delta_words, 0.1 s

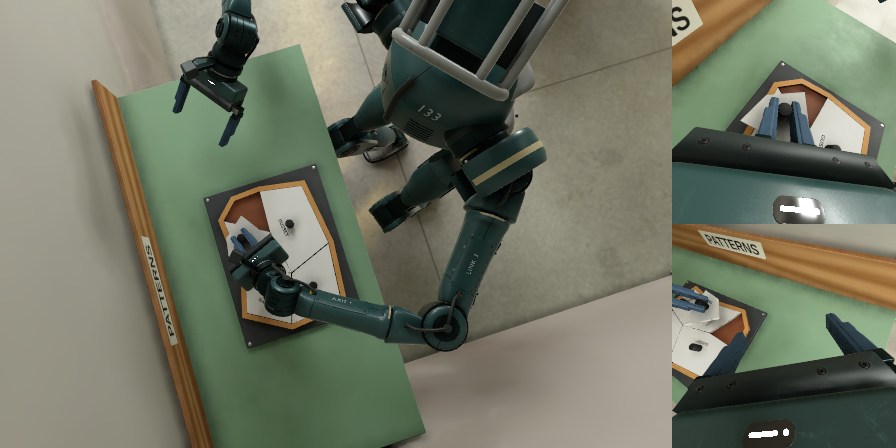R -268 1005 326, -46 64 -62, -81 -1 59, 110. L -192 1071 93, -50 64 58, 77 1 64, 17. Base. Camera 1154, 1 99 11, 100 -1 0

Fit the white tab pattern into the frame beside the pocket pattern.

R right 0 L left 2 down 4 away 21 cw 11 close 17 B500500500
